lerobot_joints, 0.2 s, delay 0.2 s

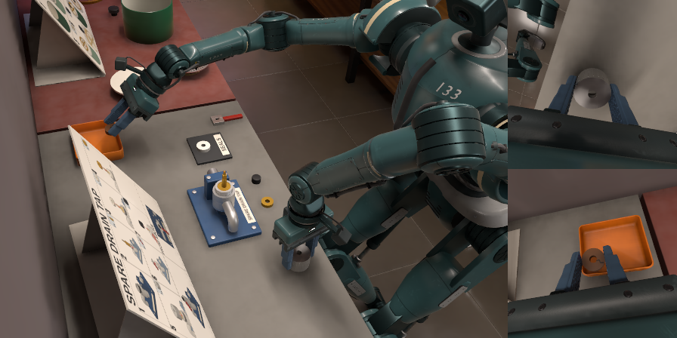R joints 63 47 -60 74 -127 50 23, 691 -341 865, 73 5 -69, 7 -100 0, 33. L joints 124 12 -146 111 -61 40 172, 401 108 812, -1 1 -100, 97 26 -1, 48. Torso joints 312. Base. Camera 776 726 1715, -28 -67 -68, -94 34 6
{"right_j1.pos": 62.9, "right_j2.pos": 46.9, "right_j3.pos": -59.5, "right_j4.pos": 73.9, "right_j5.pos": -126.6, "right_j6.pos": 49.9, "right_j7.pos": 23.0, "right_grip.pos": 30, "left_j1.pos": 124.1, "left_j2.pos": 12.2, "left_j3.pos": -145.6, "left_j4.pos": 110.6, "left_j5.pos": -61.5, "left_j6.pos": 40.3, "left_j7.pos": 172.2, "left_grip.pos": 43, "t1.pos": 312.2, "forward.pos": 0.0, "left.pos": 0.0, "turn_left.pos": 0.0}

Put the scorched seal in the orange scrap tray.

{"right_j1.pos": 63.5, "right_j2.pos": 43.0, "right_j3.pos": -59.4, "right_j4.pos": 61.7, "right_j5.pos": -126.0, "right_j6.pos": 45.6, "right_j7.pos": 18.8, "right_grip.pos": 0, "left_j1.pos": 124.2, "left_j2.pos": 12.2, "left_j3.pos": -145.6, "left_j4.pos": 110.6, "left_j5.pos": -61.4, "left_j6.pos": 40.3, "left_j7.pos": 172.2, "left_grip.pos": 34, "t1.pos": 312.3, "forward.pos": 0.0, "left.pos": -0.1, "turn_left.pos": 0.0}
